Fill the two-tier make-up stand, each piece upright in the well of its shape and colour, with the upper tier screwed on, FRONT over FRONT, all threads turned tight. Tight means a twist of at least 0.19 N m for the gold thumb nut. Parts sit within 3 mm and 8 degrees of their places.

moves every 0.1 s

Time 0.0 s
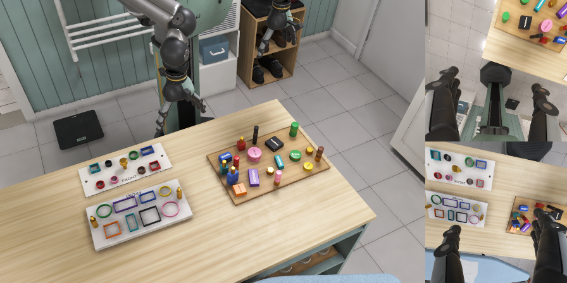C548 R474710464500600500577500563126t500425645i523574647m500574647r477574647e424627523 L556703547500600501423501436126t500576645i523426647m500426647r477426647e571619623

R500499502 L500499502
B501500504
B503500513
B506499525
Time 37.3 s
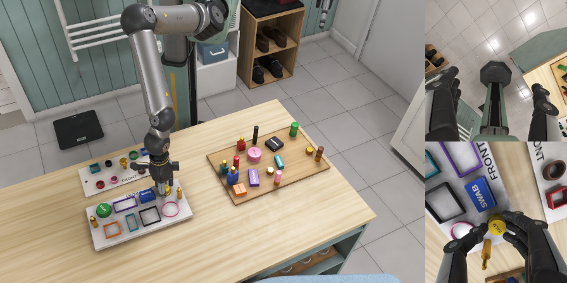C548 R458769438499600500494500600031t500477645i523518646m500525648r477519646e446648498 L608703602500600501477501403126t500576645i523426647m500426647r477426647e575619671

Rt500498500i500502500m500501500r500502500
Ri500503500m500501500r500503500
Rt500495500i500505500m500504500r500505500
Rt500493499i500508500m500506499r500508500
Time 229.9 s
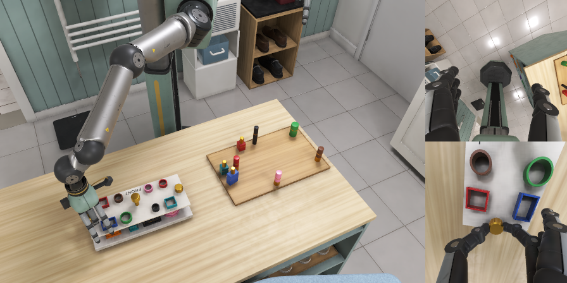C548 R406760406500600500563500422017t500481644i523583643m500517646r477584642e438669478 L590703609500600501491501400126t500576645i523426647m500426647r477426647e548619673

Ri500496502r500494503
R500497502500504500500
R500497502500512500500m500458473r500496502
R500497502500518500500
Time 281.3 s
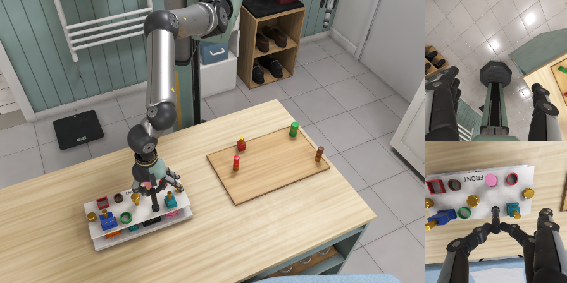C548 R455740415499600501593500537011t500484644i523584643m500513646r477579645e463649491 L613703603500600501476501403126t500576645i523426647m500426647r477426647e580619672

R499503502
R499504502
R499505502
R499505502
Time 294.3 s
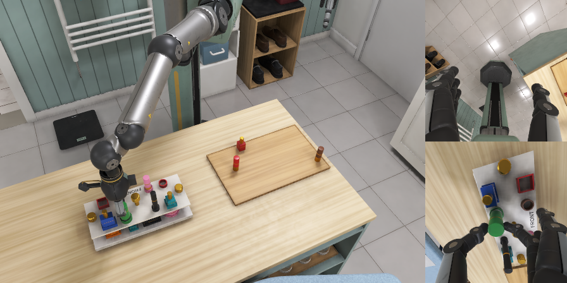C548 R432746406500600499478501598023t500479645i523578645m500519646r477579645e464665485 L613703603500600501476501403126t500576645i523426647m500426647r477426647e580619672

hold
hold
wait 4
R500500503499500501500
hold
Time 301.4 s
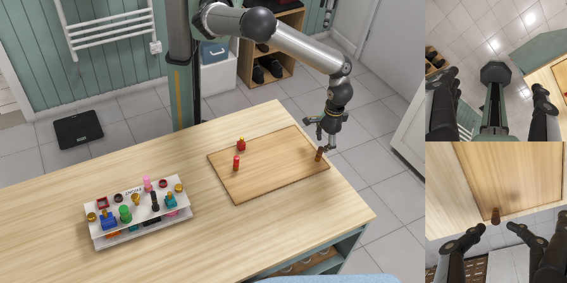C548 R597755477499600500479500598037t500472645i523602629m500527646r477603629e530647492 L613703603500600501476501403126t500576645i523426647m500426647r477426647e580619672

R499499500
hold
hold
hold
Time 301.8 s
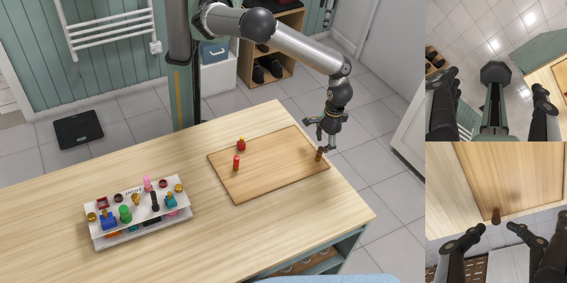C548 R597755477500600500479500598037t500472645i523602629m500527646r477603629e529648492 L613703603500600501476501403126t500576645i523426647m500426647r477426647e580619672

hold
hold
hold
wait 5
R500508501t500502500m500498500
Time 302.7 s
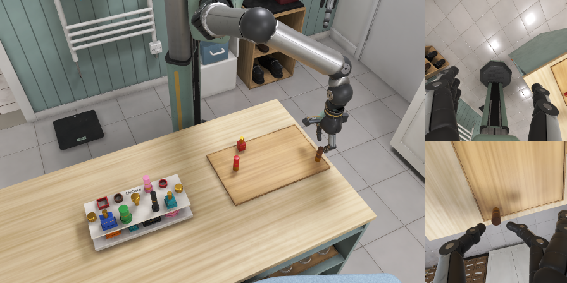C548 R597756477500600500479500598037t500472645i523602629m500527646r477603629e529648492 L613703603500600501476501403126t500576645i523426647m500426647r477426647e580619672

R500516501t500501500m500499500
R500517501499500499500t500504499i500499501m500494499r500498502
R500514501t500501500i500501500m500499500r500500501
R499508501
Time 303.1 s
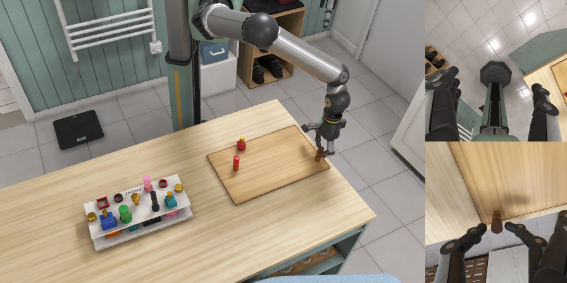C548 R597763477500600499479501598032t500474644i523603629m500523646r477603629e531651491 L613703603500600501476501403126t500576645i523426647m500426647r477426647e580619672

Rt500505499i500498502m500493498r500498502
Rt500501500i500499500m500499500r500499500
Rt500502500m500498500
Rt500500501m500502502r500502498
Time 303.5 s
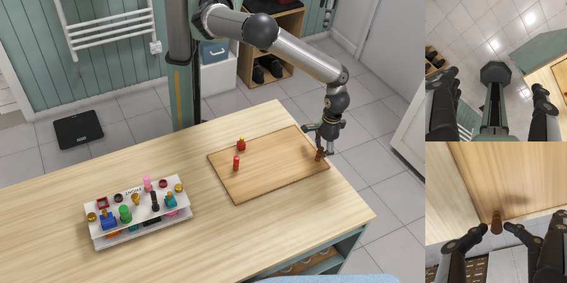C548 R597763477501600499479501598028t500476644i523599632m500521646r477599633e531652491 L613703603500600501476501403126t500576645i523426647m500426647r477426647e580619672

Rt500503501m500498501
Rt500504500m500496500
Rt500505500m500495500
Rt500505500m500495500
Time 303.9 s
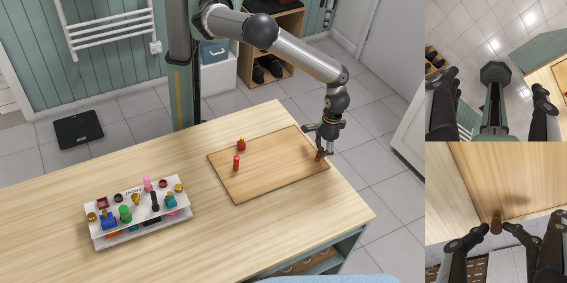C548 R597763477501600499479501598021t500479645i523598633m500518647r477600631e531652491 L613703603500600501476501403126t500576645i523426647m500426647r477426647e580619672

Rt500505500m500496500
Rt500503499m500495498r500502498
Rt500507497i500502498m500488495r500499500
Rt500511495i500499501m500481492r500496503
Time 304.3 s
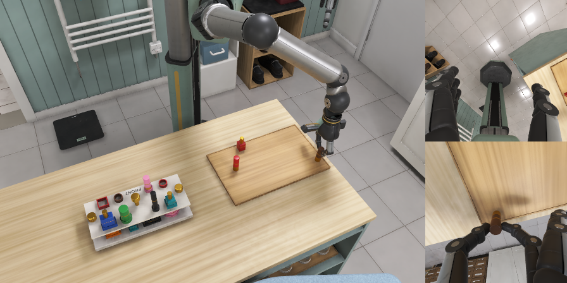C548 R597763477501600499479501598016t500482645i523597634m500516646r477598633e531652491 L613703603500600501476501403126t500576645i523426647m500426647r477426647e580619672

Rt500512495i500496503r500494505
Ri500495504m500482493r500495504
Ri500495504r500497502
R498496501i500494504r500497502
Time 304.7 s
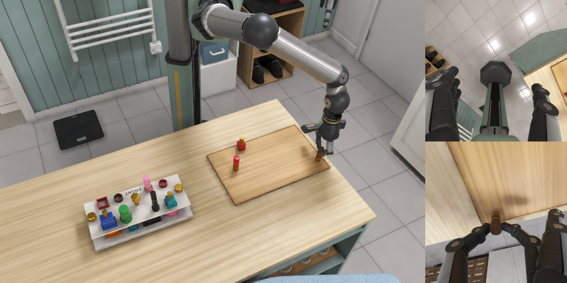C548 R597763477501600499479501598015t500482644i523592638m500515646r477591639e531652491 L613703603500600501476501403126t500576645i523426647m500426647r477426647e580619672

R496485501i500496502m500482492
R490475499i500498502r500497502
R473476493i500496502r500497502
R456483488i500494503
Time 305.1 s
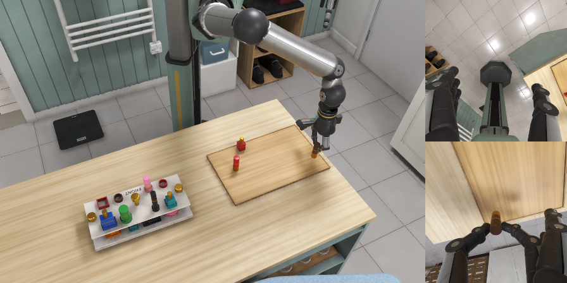C548 R589755474501600499479501598015t500482644i523587641m500515646r477588641e524647490 L613703603500600501476501403126t500576645i523426647m500426647r477426647e580619672

R449488486
R448489485500501501500i500495503
R449490486i500495502
R449490487500500501500
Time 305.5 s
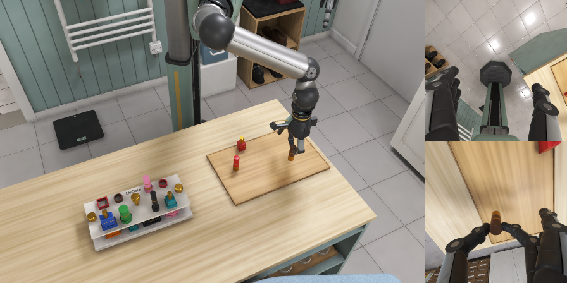C548 R566751467501600500479501598015t500482644i523580644m500515646r477587641e501648485 L612703603500600501476501403126t500576645i523426647m500426647r477426647e580619672

R449489487
R448489486i500498501
R447490486e460494509
R447490485
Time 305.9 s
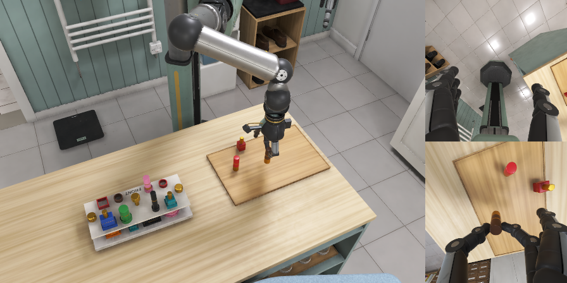C548 R544747461501600500479501598015t500482644i523578645m500515646r477587641e480649486 L612703603500600501476501403126t500576645i523426647m500426647r477426647e580619672

R447489485
R448489486
R448489486
R448489486
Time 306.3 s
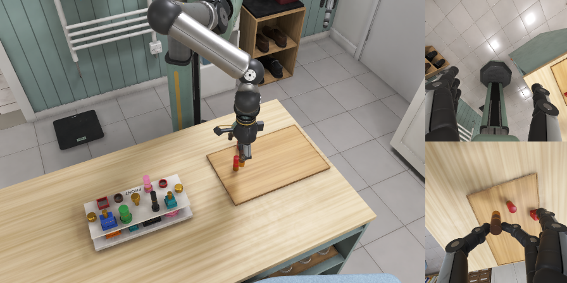C548 R521742454500600499479501598015t500482644i523577645m500515646r477587641e465642494 L613703603500600501476501403126t500576645i523426647m500426647r477426647e580619672

R448489486
R449490486
R448490486
R450490486
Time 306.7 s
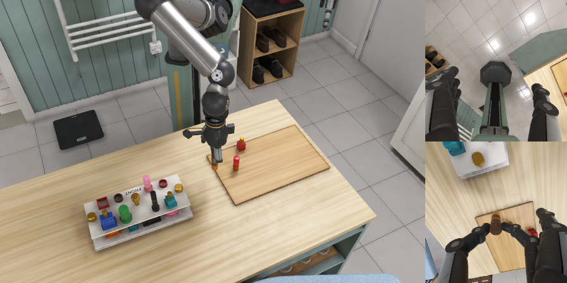C548 R498738447500600499479501598015t500482644i523577645m500515646r477587641e456637503 L612703603500600501476501403126t500576645i523426647m500426647r477426647e580619672

R449489486
R449489486
R449490486
R448490486
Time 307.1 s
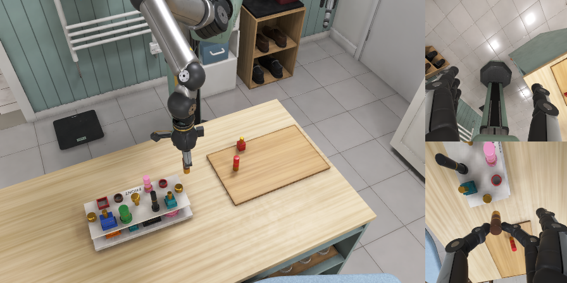C548 R476734440500600499479501598015t500482644i523577645m500515646r477587641e452634509 L613703603500600501476501403126t500576645i523426647m500426647r477426647e580619672

R449490486
R450490486
R449490486
R448490486
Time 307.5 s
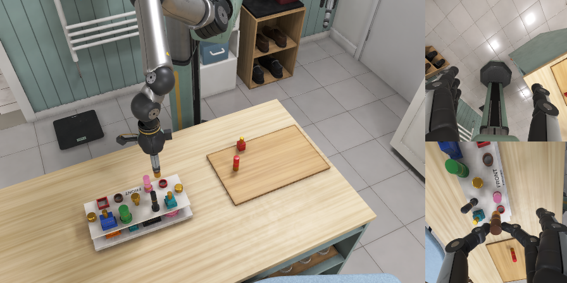C548 R453730433500600499479501598015t500482644i523577645m500515646r477587641e452633509 L613703603500600501476501403126t500576645i523426647m500426647r477426647e580619672

R449490486
R450492486
R451500487
R454511488
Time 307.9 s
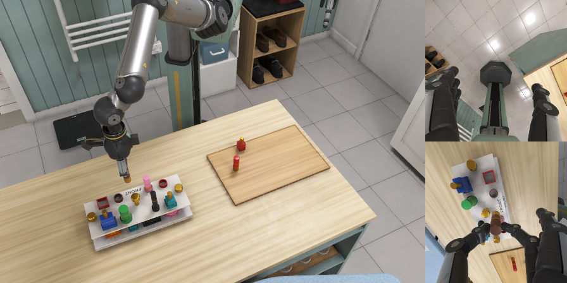C548 R431729427500600500479500598015t500482644i523577645m500515646r477587641e454638504 L613703603500600501476501403126t500576645i523426647m500426647r477426647e580619672

R465525491
R480534495
R491530498
R498521501
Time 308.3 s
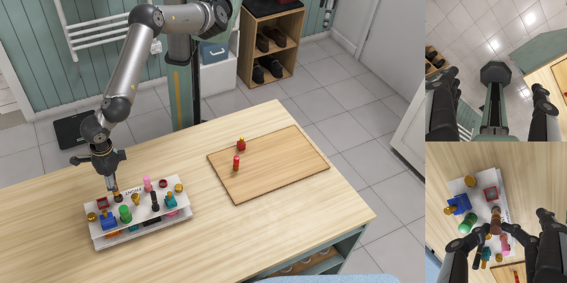C548 R423742424500600500479500598015t500482644i523577645m500515646r477587641e451648498 L612703603500600501476501403126t500576645i523426647m500426647r477426647e580619672

R500510502
R500503502
hold
R499500501
hold
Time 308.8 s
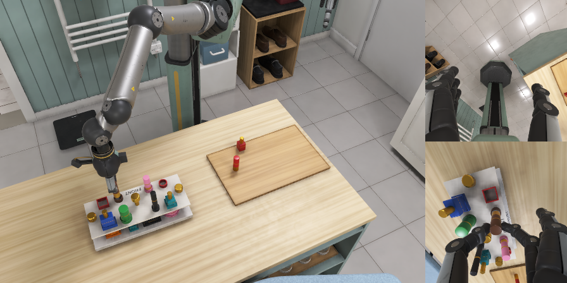C548 R423744424499600499479501598015t500482644i523577645m500515646r477587641e451650498 L613703603500600501476501403126t500576645i523426647m500426647r477426647e580619672

hold
hold
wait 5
R500499502
R501500502
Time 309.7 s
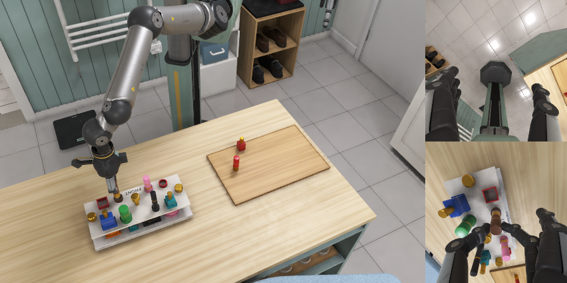C548 R423744424499600499479501598015t500482644i523577645m500515646r477587641e451650498 L613703603500600501476501403126t500576645i523426647m500426647r477426647e580619672

R501502502
R501503501
R500504501
R499505501
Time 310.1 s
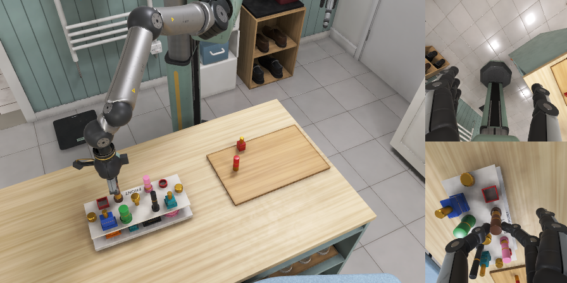C548 R424746424499600499479501598015t500482644i523577645m500515646r477587641e450650498 L613703603500600501476501403126t500576645i523426647m500426647r477426647e580619672

R499505502
R499504502
R499504501
R500505501
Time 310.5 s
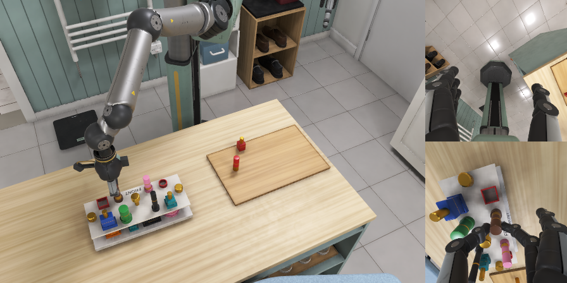C548 R424748424499600499479501598015t500482644i523577645m500515646r477587641e450652498 L613703603500600501476501403126t500576645i523426647m500426647r477426647e580619672

hold
hold
R499499502
hold
hold
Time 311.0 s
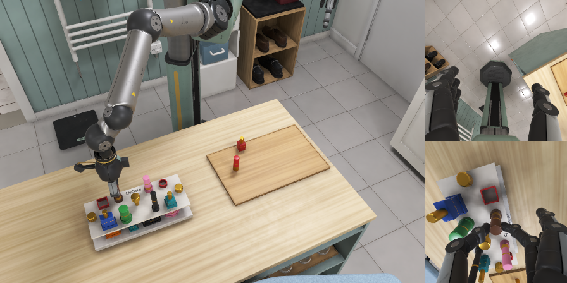C548 R424749424499600499479501598016t500482644i523577645m500516646r477587641e450652498 L613703603500600501476501403126t500576645i523426647m500426647r477426647e580619672

hold
Rt500506498m500490496
Rt500501500m500499500
Rt500499500m500501500
hold
Rt500499500m500500499
Rt500499500m500500499
Rt500496500m500503500
